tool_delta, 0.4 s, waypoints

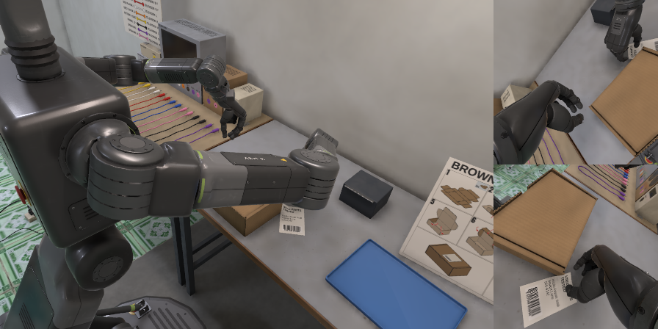R 164 711 757, 5 95 -29, -63 26 73, 22, tips 15 21 124, 15 72 125, 6 44 74, -10 40 66, -21 39 60. L -27 582 902, -23 97 -12, -85 -26 -46, 8, tips 15 -35 124, 24 -58 125, 6 -58 125, -10 -41 66, -21 -39 60. Base. Camera 1555, 3 61 79, 100 -6 0

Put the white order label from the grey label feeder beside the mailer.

R500504520500500500499t500500500i500500500m500500500r500500500l500500500 L500500500500500500501t500500500i500499500r500500500l500500500 B500500500
